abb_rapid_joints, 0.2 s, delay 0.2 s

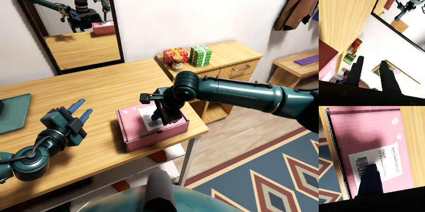R joints 74 28 -86 105 65 -64 143, 467 15 899, 27 40 -88, 84 35 41, 0. L joints 80 75 -123 134 -41 -59 48, 460 248 960, 98 -17 -13, 18 33 92, 32. Torso joints 383. Base. Head 0 45. Camera 111 0 1314, 71 0 -71, 0 -100 0
T_ROB_R: MoveAbsJ [74.3,27.5,-85.5,104.8,65.2,-64.2,143.3], vmax, fine, tool0;
T_ROB_R: g_MoveTo 0.0;
T_ROB_L: MoveAbsJ [80.4,74.7,-122.6,134.3,-41.5,-58.5,47.8], vmax, fine, tool0;
T_ROB_L: g_MoveTo 32.1;
Set_torso [383.1];
Set_base [0.0,0.0,0.0];
Set_head [0.0,45.0];

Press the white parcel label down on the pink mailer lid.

T_ROB_R: MoveAbsJ [72.7,28.0,-86.2,105.5,63.4,-63.4,143.8], vmax, fine, tool0;
T_ROB_L: MoveAbsJ [80.4,74.6,-122.6,134.2,-41.4,-58.5,47.8], vmax, fine, tool0;
Set_head [-0.1,45.0];
